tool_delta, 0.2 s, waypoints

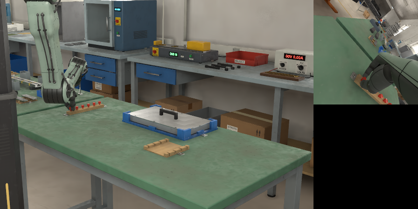R -424 587 2169, 17 97 17, -71 0 70, 0, tips 20 43 148, 22 70 150, 8 52 83, -13 48 74. Base. Camera 624, 0 26 97, 100 0 0

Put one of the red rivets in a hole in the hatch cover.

R495499480t502513496i502486495m500500497r500500498
